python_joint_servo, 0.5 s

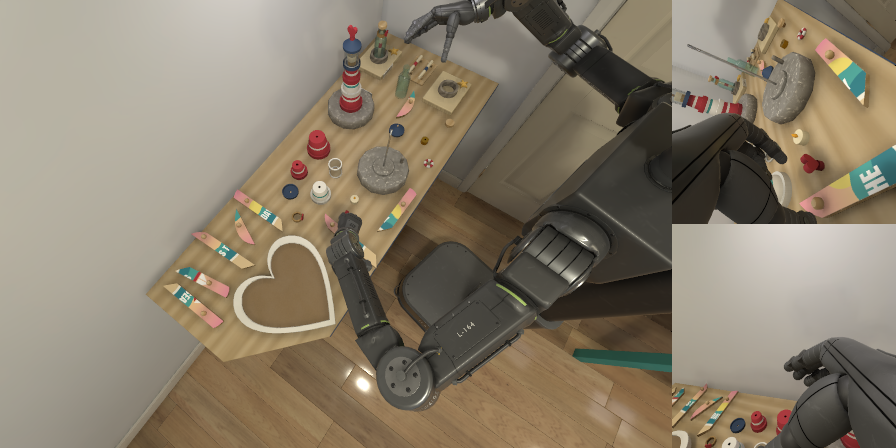R joints 67 33 -42 102 76 -63 60, 555 -16 1269, -12 77 -62, 97 21 7, 81, tips 13 -10 103, 18 89 104, 3 90 105, -11 90 102, -24 88 86. L joints -10 80 -15 111 98 -32 -68, 430 347 942, 32 9 -94, -37 93 -4, 33, tips 13 -8 105, 13 -70 106, 5 -37 62, -8 -34 56, -18 -33 50. Torso joints 819. Base. Camera 214 546 1792, 28 -21 -94, -66 -75 -3
right.servo_j([1.174, 0.582, -0.739, 1.785, 1.326, -1.107, 1.053])
right.gripper.move(0.081)
right.move_thumb(0.013, -0.010, 0.103)
right.move_index(0.018, 0.089, 0.104)
right.move_middle(0.003, 0.090, 0.105)
right.move_ring(-0.011, 0.090, 0.102)
right.move_little(-0.024, 0.088, 0.086)
left.servo_j([-0.178, 1.399, -0.256, 1.931, 1.718, -0.566, -1.194])
left.gripper.move(0.033)
left.move_thumb(0.013, -0.008, 0.105)
left.move_index(0.013, -0.070, 0.106)
left.move_middle(0.005, -0.037, 0.062)
left.move_ring(-0.008, -0.034, 0.056)
left.move_little(-0.018, -0.033, 0.050)
torso.move(0.819)
base.move(0.000, 0.000, 0.000)

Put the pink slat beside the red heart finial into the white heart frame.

right.servo_j([1.173, 0.582, -0.739, 1.784, 1.326, -1.106, 1.052])
left.servo_j([-0.215, 1.193, -0.282, 1.802, 1.766, -0.599, -1.754])
